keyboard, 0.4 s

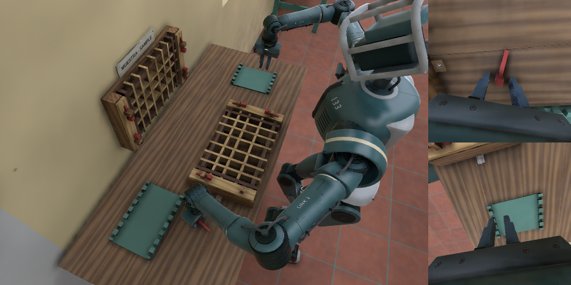R 245 866 1069, 0 100 0, -93 0 38, 19. L -46 1021 384, 0 100 0, -65 0 -76, 40. Base. Camera 1039, 1 81 59, 100 -1 0

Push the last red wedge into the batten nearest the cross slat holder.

L> f1 x40
